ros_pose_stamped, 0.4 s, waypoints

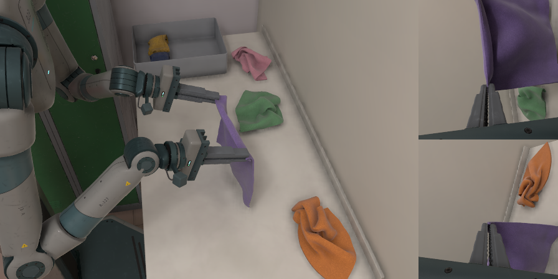R 526 -248 263, 95 0 -33, -33 0 -95, 4. L 526 -20 264, 93 -19 -32, -32 6 -95, 4. Base. Camera 258 -855 1029, 20 65 -73, 95 -30 -1
right_pose: {position: {x: 0.5259, y: -0.2484, z: 0.2630}, orientation: {x: -0.577, y: 0.574, z: -0.411, w: 0.411}}
right_gripper: {position: 0.0044}
left_pose: {position: {x: 0.5259, y: -0.0200, z: 0.2637}, orientation: {x: -0.515, y: 0.630, z: -0.450, w: 0.368}}
left_gripper: {position: 0.0036}
base: {forward: 0.0000, left: 0.0000, turn_left: 0.000}

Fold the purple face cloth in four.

right_pose: {position: {x: 0.5643, y: -0.2479, z: 0.2085}, orientation: {x: -0.599, y: 0.596, z: -0.378, w: 0.378}}
right_gripper: {position: 0.0065}
left_pose: {position: {x: 0.5644, y: -0.0193, z: 0.2095}, orientation: {x: -0.533, y: 0.654, z: -0.416, w: 0.338}}
left_gripper: {position: 0.0008}
base: {forward: 0.0000, left: -0.0001, turn_left: 0.000}
